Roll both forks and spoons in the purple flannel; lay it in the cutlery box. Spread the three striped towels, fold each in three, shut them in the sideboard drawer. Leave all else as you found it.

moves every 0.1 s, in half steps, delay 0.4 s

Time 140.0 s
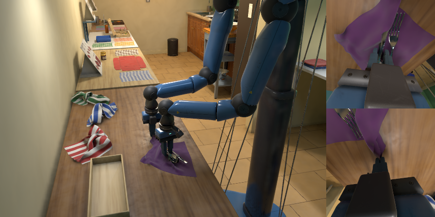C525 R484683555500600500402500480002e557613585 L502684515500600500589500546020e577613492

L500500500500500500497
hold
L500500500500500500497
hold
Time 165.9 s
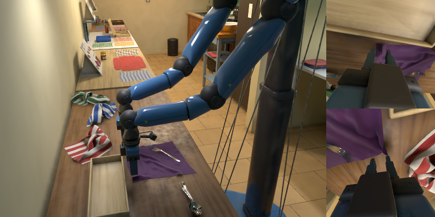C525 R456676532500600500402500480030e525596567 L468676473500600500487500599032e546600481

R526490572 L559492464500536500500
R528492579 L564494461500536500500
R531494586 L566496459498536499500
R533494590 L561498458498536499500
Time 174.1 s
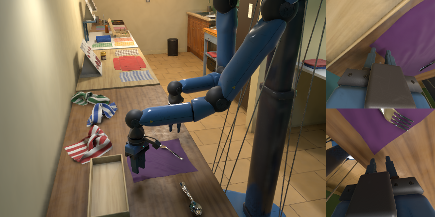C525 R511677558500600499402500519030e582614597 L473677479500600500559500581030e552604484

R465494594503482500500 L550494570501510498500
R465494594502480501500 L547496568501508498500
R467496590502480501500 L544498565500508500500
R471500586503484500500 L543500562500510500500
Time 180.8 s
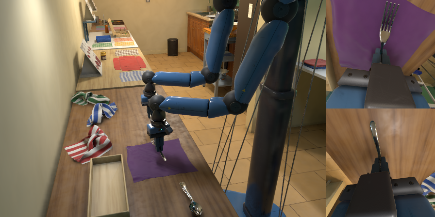C525 R479675588500600500402500480006e558613591 L491678513500600500595500531007e567610493

R484498435 L494518498
R485500436 L498516499
R488498443 L500512500
R489498452 L500510500
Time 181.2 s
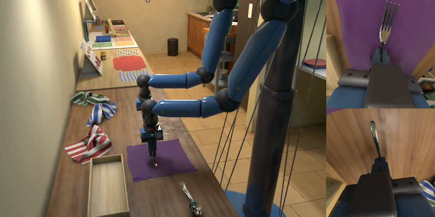C525 R474675575500600500402500480006e553612589 L485682509501600500598499521007e562608493

R492500467 L500506500502500501500
R496498479 L500502500
R499498492
hold
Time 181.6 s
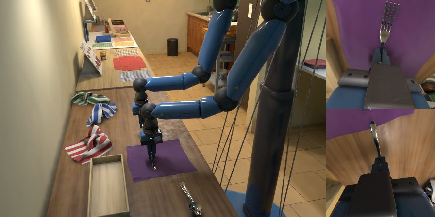C525 R470675560500600500402500480006e547610584 L484686509500600499598500520007e560607494

R500500500
hold
L500500500500500500523
hold
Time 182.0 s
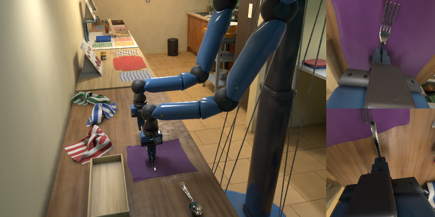C525 R470675558500600500402500480006e545610583 L484686509500600500598500520007e560607493

R500498500
hold
hold
hold
hold
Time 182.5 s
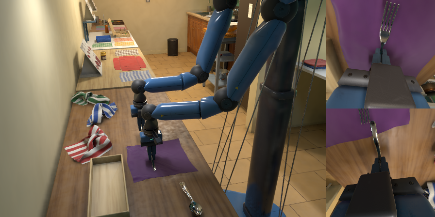C525 R470675558500600500402500480006e545610583 L484686509500600500598500520014e560607493

hold
L501494498
R500500497 L501486498
R502500491 L502474497
R504498485 L504466495
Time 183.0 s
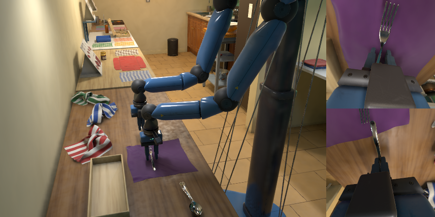C525 R470675558500600500402500480006e545610583 L484686509500600500598500520030e560607493

R504498478 L506466489
R503498472 L508470483
R506500465 L512478471
R508500456 L520486460500498500500
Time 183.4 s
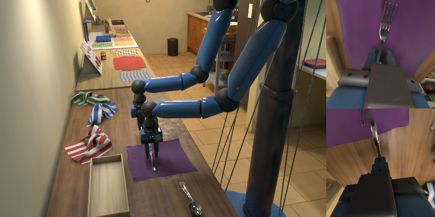C525 R470675556500600500402500480006e545610582 L484682509499600500598501520030e561608493

R510500443 L530488447500496500500
R514500425 L536488435
R516502412 L541490426498498499500
R518502406 L547492418
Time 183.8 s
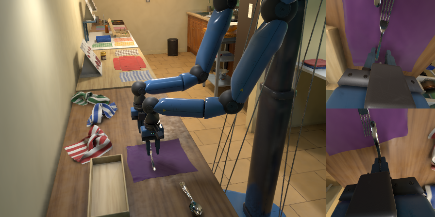C525 R471675549500600500402500480006e544609580 L486676503499600500598501520030e565609491

R518504406 L549494414500498500500
R517506410 L552494414500496500500
R515506424 L552496414
R512508437 L551498416498498499500
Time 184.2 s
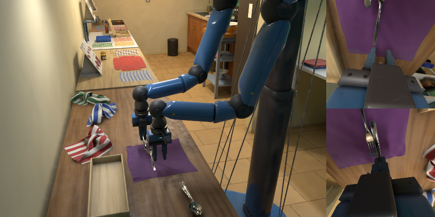C525 R474676532500600500402500480006e542607574 L495674488500600500598500522030e573612487

R509518454 L546500422498498499500
R506528469 L543502427498498499500
R503530482 L543506430498496499500
R502526494 L542510431
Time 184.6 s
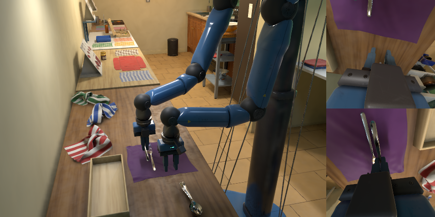C525 R477677513500600500402500480006e538603564 L506673469499600500597500524030e584614484

R500520500 L538512439500498500500
R499514502 L533512450
R500508500 L522510464498498499500
R500504500 L513506480
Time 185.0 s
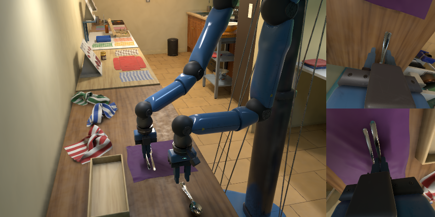C525 R478683507500600500402500480006e535599558 L516673452500600500597500526030e589614484

L506502489
hold
hold
hold
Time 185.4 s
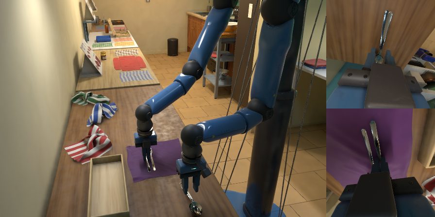C525 R478686507500600500402500480006e533597556 L522676442500600500596500527030e590614483

hold
R500500500500500500512 L502502501
L502506501
L500510500
L500514500500502500500
L500516500
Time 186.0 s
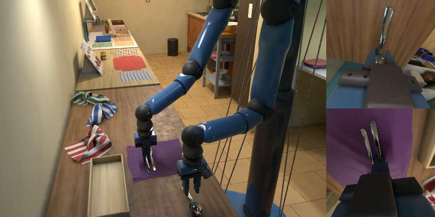C525 R478686507500600500402500480006e533597556 L522676441500600500596500527030e590614483

L502518501
L500516500499502502500
L500516500
L502516501500502500500
